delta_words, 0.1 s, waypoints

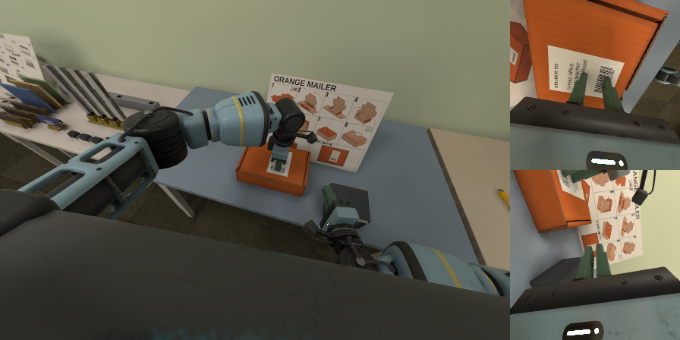R 213 448 237, 5 21 98, 5 -98 21, 6. L 88 491 373, 1 100 0, -28 1 -96, 27. Base. Head 10 55. Camera 1339, 0 82 58, 100 0 0

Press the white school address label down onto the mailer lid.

R down 1 away 2 cw 1 open 2 L right 1 down 9 near 1 tipnear 1 open 1 B500500500 E499500
